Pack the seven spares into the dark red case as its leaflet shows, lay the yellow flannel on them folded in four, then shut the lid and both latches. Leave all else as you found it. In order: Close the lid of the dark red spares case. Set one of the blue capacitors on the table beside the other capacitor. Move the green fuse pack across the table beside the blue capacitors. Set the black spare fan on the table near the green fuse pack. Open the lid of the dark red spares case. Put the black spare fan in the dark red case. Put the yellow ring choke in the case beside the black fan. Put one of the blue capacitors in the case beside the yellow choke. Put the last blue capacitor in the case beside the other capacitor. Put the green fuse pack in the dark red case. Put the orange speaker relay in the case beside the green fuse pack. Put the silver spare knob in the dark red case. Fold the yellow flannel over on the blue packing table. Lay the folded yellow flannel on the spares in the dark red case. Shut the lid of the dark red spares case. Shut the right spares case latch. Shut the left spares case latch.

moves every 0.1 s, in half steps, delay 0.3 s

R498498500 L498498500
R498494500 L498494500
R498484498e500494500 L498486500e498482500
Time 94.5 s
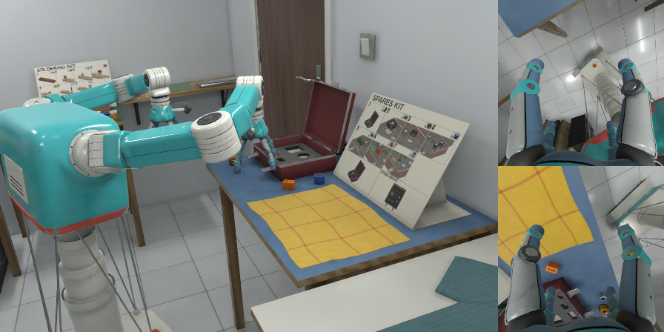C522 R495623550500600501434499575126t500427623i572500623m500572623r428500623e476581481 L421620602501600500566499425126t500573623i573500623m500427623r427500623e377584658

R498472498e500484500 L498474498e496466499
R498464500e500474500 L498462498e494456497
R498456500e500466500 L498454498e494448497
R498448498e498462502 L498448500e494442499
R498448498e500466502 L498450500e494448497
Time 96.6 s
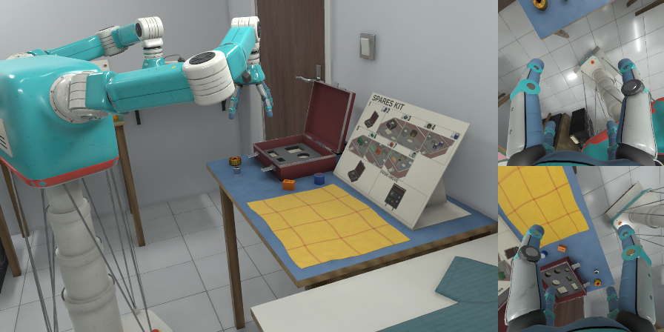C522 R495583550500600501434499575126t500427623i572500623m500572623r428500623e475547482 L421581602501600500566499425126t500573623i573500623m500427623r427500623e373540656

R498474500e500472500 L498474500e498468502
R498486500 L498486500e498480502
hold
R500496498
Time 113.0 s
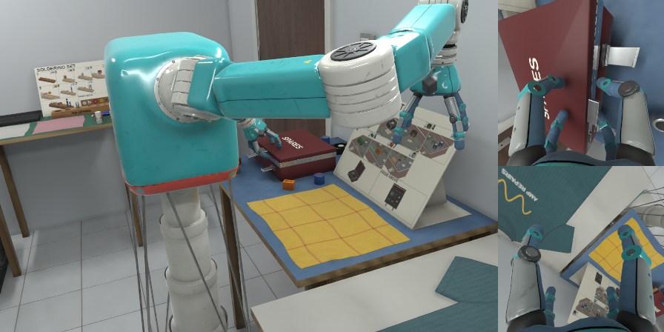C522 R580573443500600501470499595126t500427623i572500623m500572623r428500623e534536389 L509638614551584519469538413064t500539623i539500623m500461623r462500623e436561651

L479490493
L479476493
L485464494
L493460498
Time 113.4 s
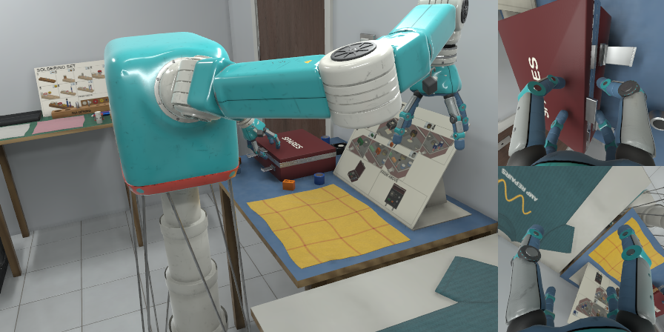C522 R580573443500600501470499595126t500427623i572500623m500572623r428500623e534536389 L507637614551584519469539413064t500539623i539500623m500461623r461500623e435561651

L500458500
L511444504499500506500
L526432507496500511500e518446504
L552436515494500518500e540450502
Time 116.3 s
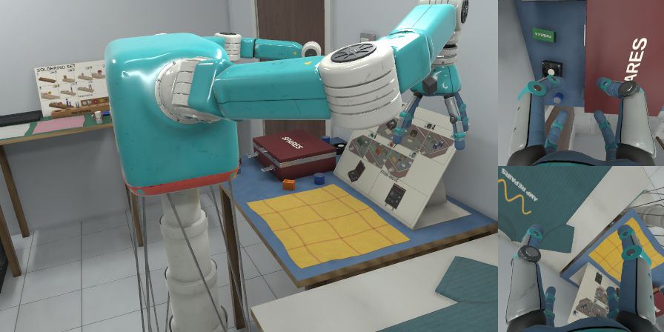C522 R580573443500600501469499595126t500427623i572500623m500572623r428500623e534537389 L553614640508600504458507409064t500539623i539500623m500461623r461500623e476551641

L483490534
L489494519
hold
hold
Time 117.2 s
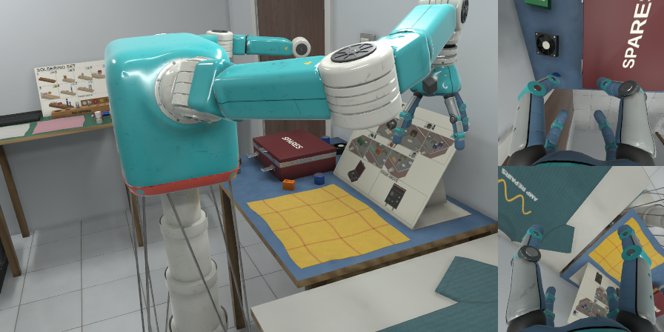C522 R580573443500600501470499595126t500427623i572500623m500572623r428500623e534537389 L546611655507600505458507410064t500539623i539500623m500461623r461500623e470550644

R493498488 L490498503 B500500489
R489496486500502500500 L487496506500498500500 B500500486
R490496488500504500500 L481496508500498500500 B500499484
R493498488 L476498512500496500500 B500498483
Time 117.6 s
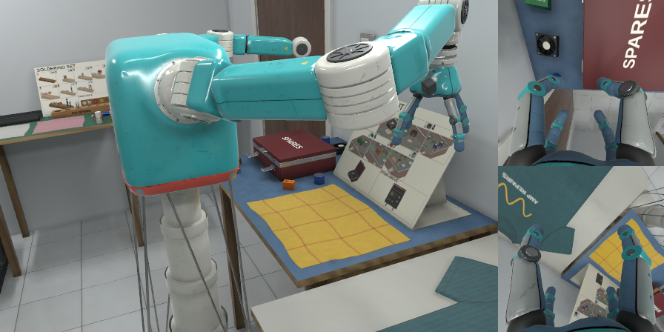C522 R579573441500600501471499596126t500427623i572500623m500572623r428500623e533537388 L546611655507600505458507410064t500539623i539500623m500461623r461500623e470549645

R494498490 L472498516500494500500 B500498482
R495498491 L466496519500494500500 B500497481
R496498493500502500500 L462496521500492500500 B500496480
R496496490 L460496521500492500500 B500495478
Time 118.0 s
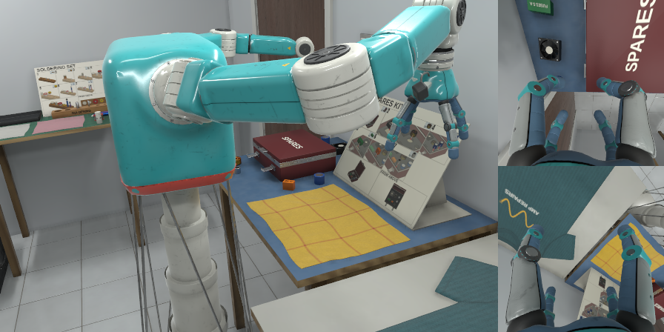C522 R574573432500600501478499597126t500427623i572500623m500572623r428500623e525536383 L549611654507600505456507411064t500539623i539500623m500461623r461500623e473549646

R496496490 L458496523501492499500 B500494477
R496498490 L457498525500492500500 B500494477
R497498494 L455498526500492500500 B500493477
R497498494 L453498527500492500500 B500492476
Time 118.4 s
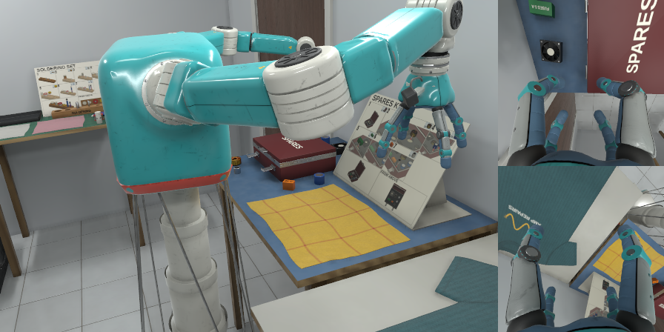C522 R568573424500600501485499599126t500427623i572500623m500572623r428500623e516535378 L550611653507600505455507411064t500539623i539500623m500461623r461500623e474547648

R495498493500502500500 L452496526500490500500 B500491475
R495496493 L451496526500490500500 B501490475
R497496495 L454496526500492500500 B501489475
R501498496 L454498527500492500500 B501488478
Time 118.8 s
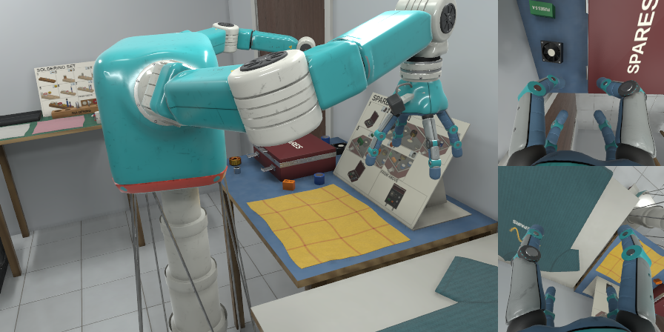C522 R562573415499600501492499600126t500427623i572500623m500572623r428500623e506535374 L551611653507600505455508411064t500539623i539500623m500461623r461500623e475545651

R503498500 L452498528500490500500 B502487477
R498496499 L453496525500492500500 B502487478
R501498498500498500500 L457496525499492502500 B502486482
R502498501 L458498524498492499500 B503485481
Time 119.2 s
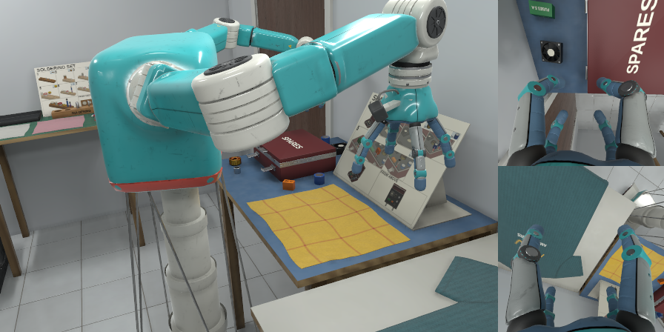C522 R555573407499600501499499600126t500427623i572500623m500572623r428500623e496535371 L550611652507600505455508411064t500539623i539500623m500461623r461500623e475541653

R500496500 L461498521500492500500 B503484482
R503498502 L466496518500494500500 B503484486
R505498503500498500500 L466498518500494500500 B504483487
R502496504 L470498516500494500500 B504483489
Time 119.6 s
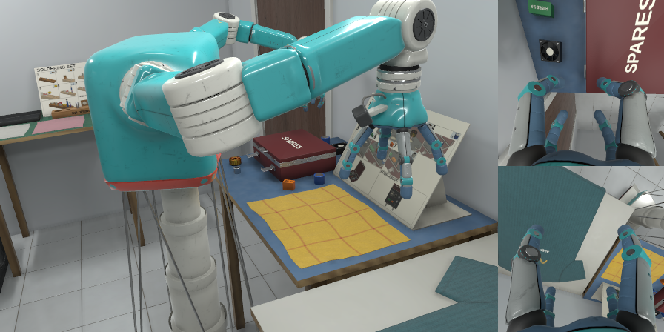C522 R549573402499600501504499600126t500427623i572500623m500572623r428500623e488535369 L549611653508600505455508411064t500539623i539500623m500461623r461500623e475537654

R506498506500496500500 L474498514500496500500 B503482495
R509498508 L474496515500496500500 B503482496
R507496507 L480496509
R504496505501498498500 L488498504500498500500
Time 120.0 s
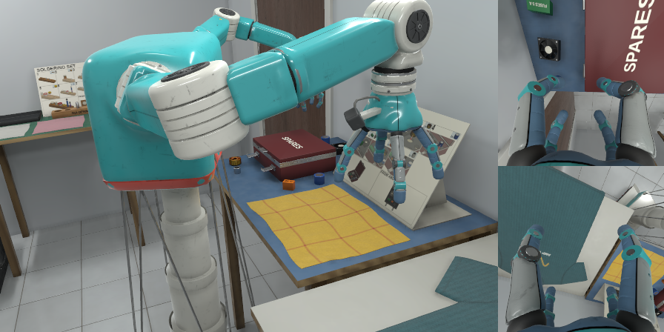C522 R548573400499600501506499600126t500427623i572500623m500572623r428500623e484536368 L548611654507600505456508410064t500539623i539500623m500461623r461500623e475534654

R504496505 L491498504500498500500
R502496504498498499500 L492498505
R502498504 L496498502
L497496501
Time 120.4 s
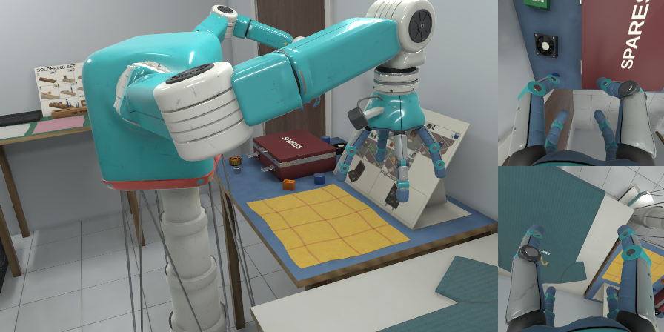C522 R549573400500600501505499600126t500427623i572500623m500572623r428500623e485536369 L545611655507600505458508410064t500539623i539500623m500461623r461500623e473532654

L497496501
hold
hold
hold
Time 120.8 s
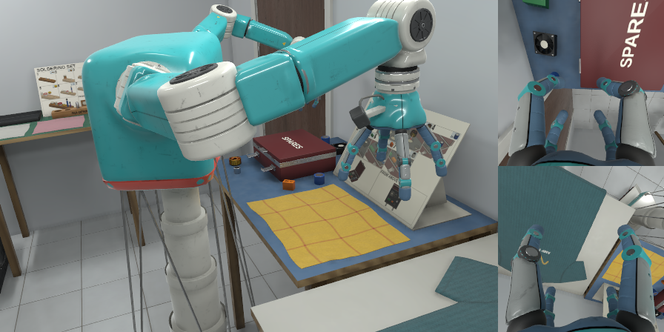C522 R549573401500600500504500600126t500427623i572500623m500572623r428500623e486536370 L545611655507600505458508410064t500539623i539500623m500461623r461500623e473531654

L509508508501498498500t500495500i495500500m500505500r505500500 B500500500
L522518518502494497500
L534530528501490494500t500495500i494500500m500505500r505500500
R501498503 L548542541502484492500t500496500m500505500r505500500
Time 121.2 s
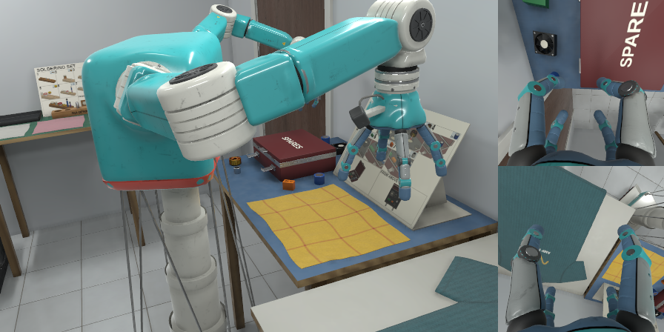C522 R549573401500600500504500600126t500427623i572500623m500572623r428500623e486536370 L545611656507600505458508410064t500539623i538500623m500461623r461500623e473531654

R505500503 L558554547504480490500t500494499i491500498m500509498r508500499
L558558547505478489500t500498500i498500500m500502500r502500500
R497496501 L553560544505480489500
L547560538505484489500
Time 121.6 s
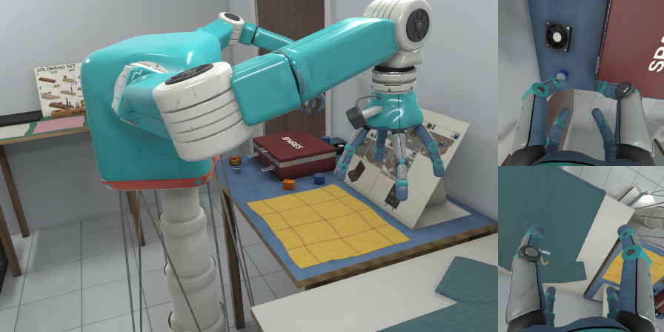C522 R549573401500600500505500600126t500427623i572500623m500572623r428500623e485536369 L554619663511599508467511406051t500532623i532500623m500467623r467500623e479538654

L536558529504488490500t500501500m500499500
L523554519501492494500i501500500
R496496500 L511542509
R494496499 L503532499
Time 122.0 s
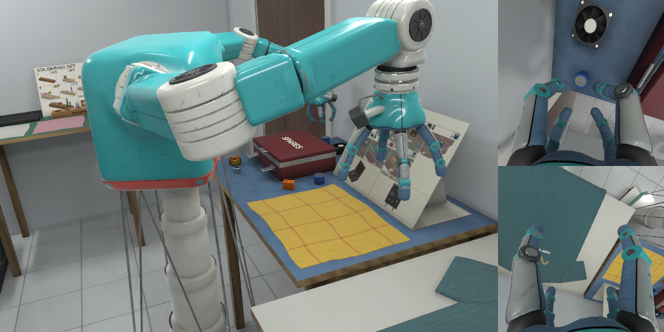C522 R549573401500600500504500600126t500427623i572500623m500572623r428500623e486537370 L565633672517598512482515403048t500531623i530500623m500469623r469500623e490551651

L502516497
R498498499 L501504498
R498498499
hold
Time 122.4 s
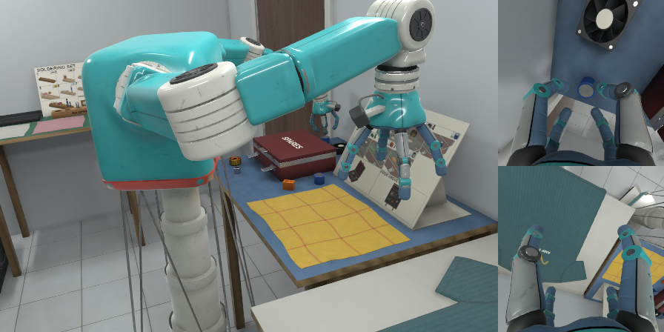C522 R549573401500600500504500600126t500427623i572500623m500572623r428500623e486536370 L568643673518598512484515402049t500531623i531500623m500469623r469500623e494559647

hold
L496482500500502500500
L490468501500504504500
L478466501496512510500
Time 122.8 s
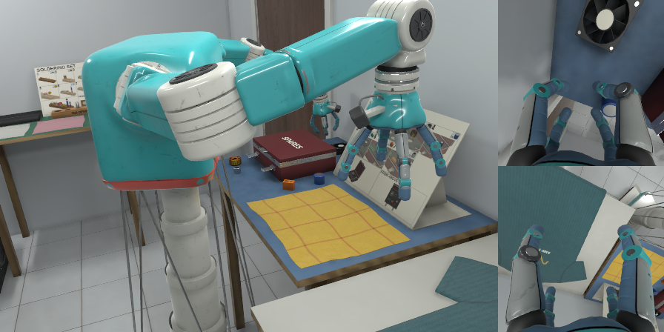C522 R549573401500600500504500600126t500427623i572500623m500572623r428500623e486536370 L568643673518597513484516402049t500531623i531500623m500469623r469500623e495560647

L466476502493520515500
L458488503491522518500
L457496504488522519500
L463504503490522517500
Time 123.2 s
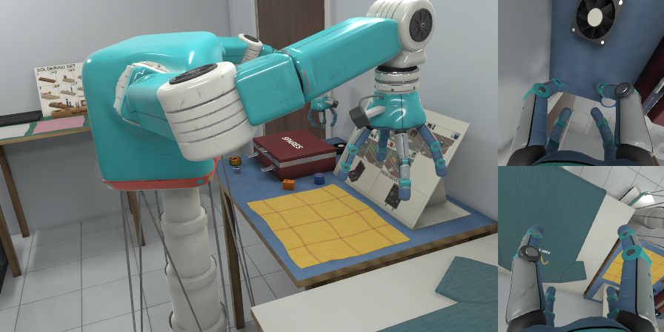C522 R549573401500600500504500600126t500427623i572500623m500572623r428500623e486536370 L565638674514598510477513404049t500531623i531500623m500469623r469500623e493557648

L468510502493518512500
L478518501496510507500
L486524503498504503500
L493516500
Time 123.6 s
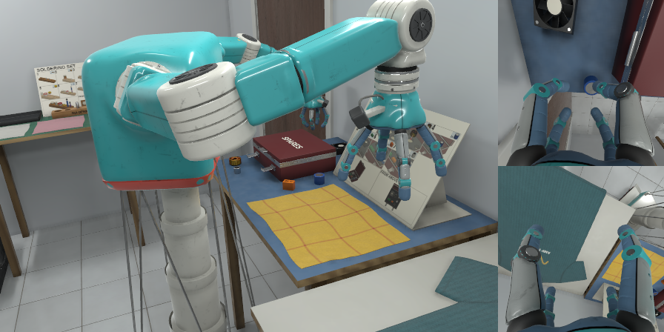C522 R549573401500600500504500600126t500427623i572500623m500572623r428500623e486536370 L556638674503600502461502408049t500531623i531500623m500469623r469500623e492556649

L498504499
hold
hold
hold
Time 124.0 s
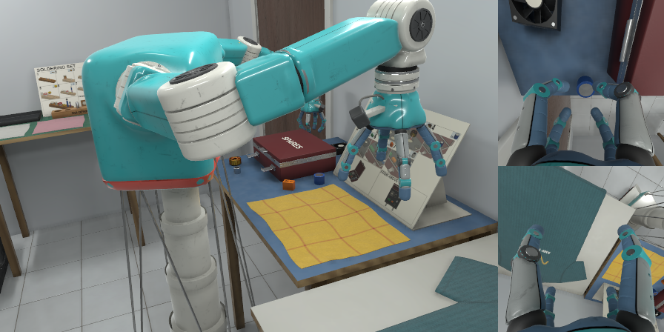C522 R549573401500600500504500600126t500427623i572500623m500572623r428500623e486536370 L554642674500600500458500409049t500531623i531500623m500469623r469500623e492559649

hold
L493508500
L490522501
L490530501
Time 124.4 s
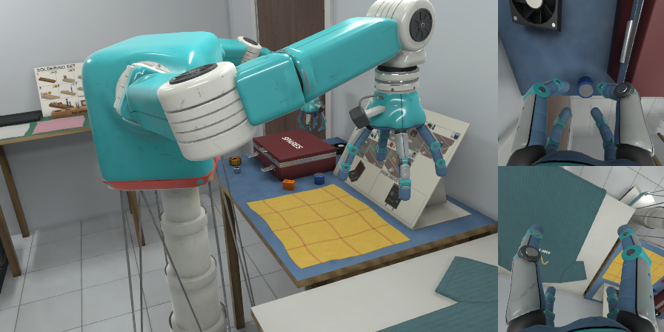C522 R549573401500600500504500600126t500427623i572500623m500572623r428500623e486536370 L554642674500600500458500409049t500531623i531500623m500469623r469500623e492559649

L492532502
L494526501
L500518500t500496500i495500500m500504500r504500500
L500510500t500488500i487500500m500512500r512500500
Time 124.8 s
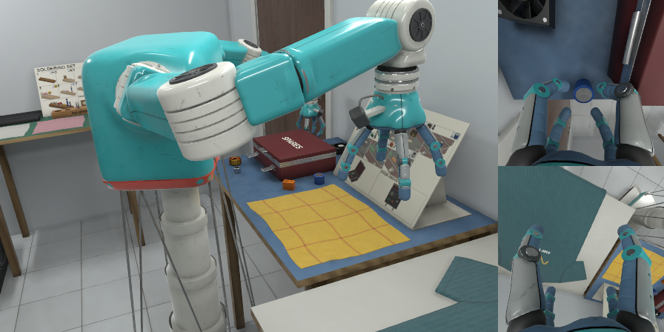C522 R549573401500600500504500600126t500427623i572500623m500572623r428500623e486536370 L552647674500600500458500409049t500531623i531500623m500469623r469500623e492561648

L498504499t500488500m500512500
L497500501t500488500i488500500m500512500r512500500
Lt500497499i495500498m500505498r505500498
Lt500494496i490500495m500510495r509500495
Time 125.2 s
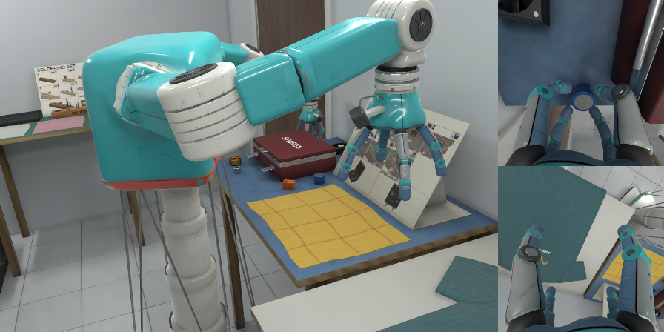C522 R549573401500600500504500600126t500427623i572500623m500572623r428500623e486536370 L552652674500600500458500409036t500524623i524500624m500475623r475500623e493565647

Lt500491494i485500492m500515492r514500492
hold
hold
L500478500t500491496i486500493r514500494
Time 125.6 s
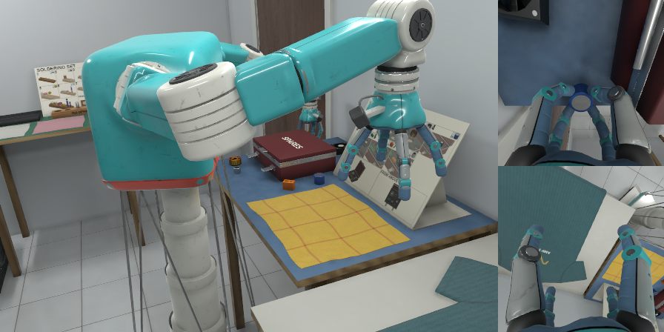C522 R549573401500600500504500600126t500427623i572500623m500572623r428500623e486536370 L552652674500600500458500409031t500522623i521500624m500478623r477500623e493565647

L500456500t500490496
L498428499i485500493m500515493r515500494
L499410494
L499404476i485500493
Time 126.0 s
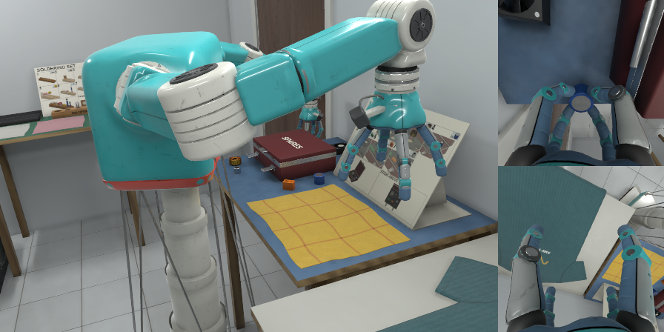C522 R549573401500600500504500600126t500427623i572500623m500572623r428500623e486536370 L552649674500600500458500409030t500521623i521500623m500478623r478500623e493564647

L497414451
L501442423499500502500
L500474401
L499492391
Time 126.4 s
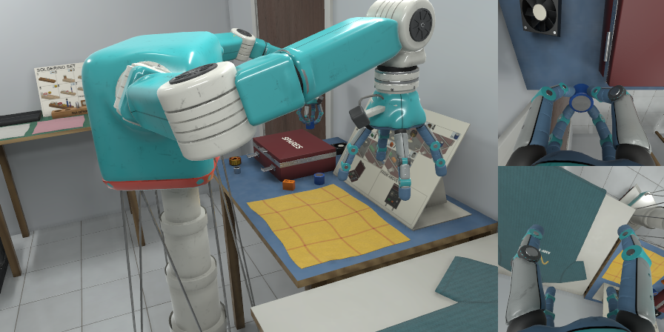C522 R549573401500600500504500600126t500427623i572500623m500572623r428500623e486536370 L552631671501600500458500409030t500521623i521500623m500478623r478500623e487552651

L499498391
L500498390e513496494
L500498390e520498491
L501498392
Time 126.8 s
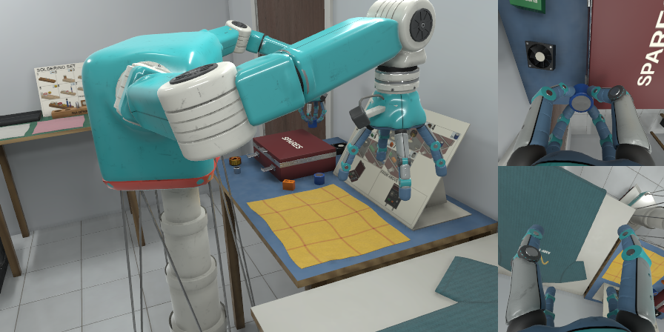C522 R549573401500600500504500600126t500427623i572500623m500572623r428500623e486536370 L552626649500600500458500409030t500521623i521500623m500478623r478500623e484545653

L499498391
L499496391
L502496391
L500498390
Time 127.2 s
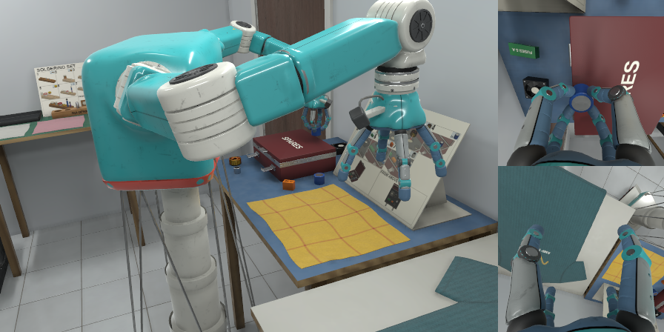C522 R549573401500600500504500600126t500427623i572500623m500572623r428500623e486536370 L553626625500600500458500409030t500521623i521500623m500478623r478500623e489545651

L501498392
L501498392
L501498392
L501498392
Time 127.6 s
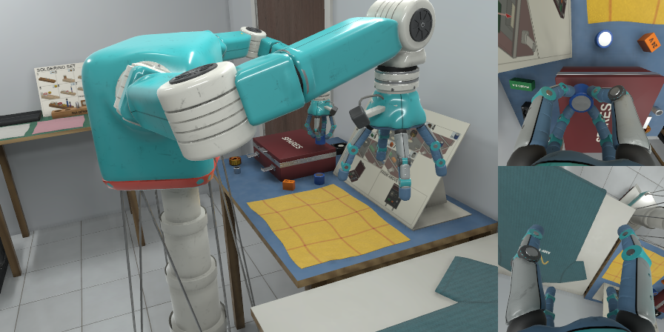C522 R549573401500600500504500600126t500427623i572500623m500572623r428500623e486536370 L553626601500600500458500409030t500521623i521500623m500478623r478500623e498550647

L500502394
L500522401
L499546415e546538437
L499566445500500500500e527542453
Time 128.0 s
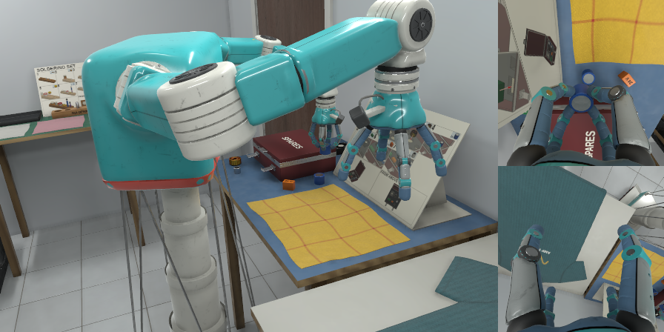C522 R549573401500600500504500600126t500427623i572500623m500572623r428500623e486536370 L554626577500600500458500409030t500521623i521500623m500478623r478500623e510557637

L499576478
L498572496
L497558501
L498542499
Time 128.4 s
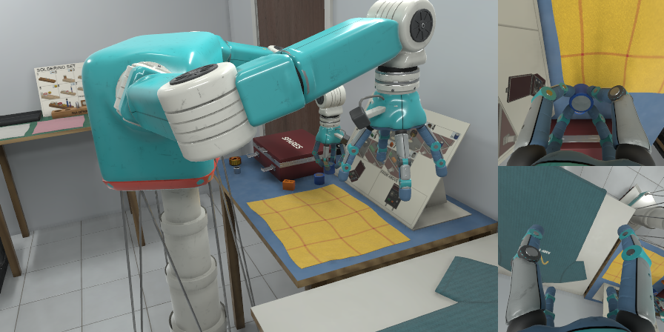C522 R549573401500600500504500600126t500427623i572500623m500572623r428500623e486536370 L554637562500600500458500409030t500521623i521500623m500478623r478500623e519565624

L498528499m499516493
L499512502
hold
hold
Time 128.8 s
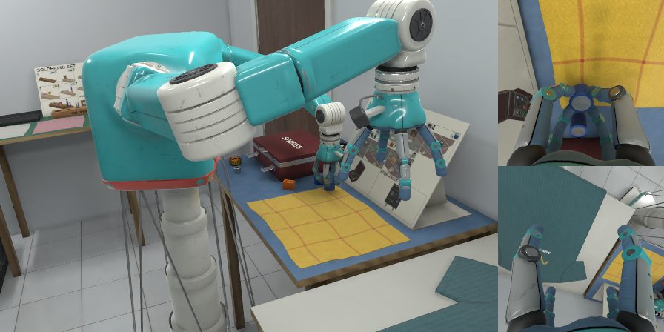C522 R549573401500600500504500600126t500427623i572500623m500572623r428500623e486536370 L554650561500600500458500409030t500521623i521500623m500478623r478500623e518573621

hold
Lt500495498i492500497m499508497r508500497
Lt500499500i499500500m500501500r501500500
Lt500502500i501500500m500499500r499500500
